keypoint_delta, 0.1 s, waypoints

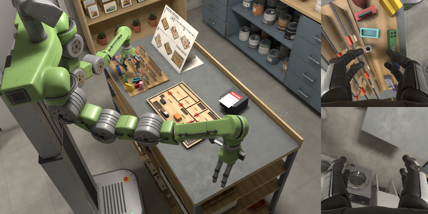R 163 1054 639, 0 100 0, 61 0 79, 126, tips 18 -74 147, 18 74 147, -18 74 147, -18 -74 147. L -311 1256 1548, 1 100 0, -99 0 -16, 52, tips 18 34 147, 18 -34 147, -18 -33 147, -18 34 147. Base. Camera 1353, -7 73 68, 100 10 0

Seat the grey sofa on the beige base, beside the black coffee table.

R500500500501500498500501500 L444500578503499485494500516t500500500i500500500m500500500r500500500 B500500500
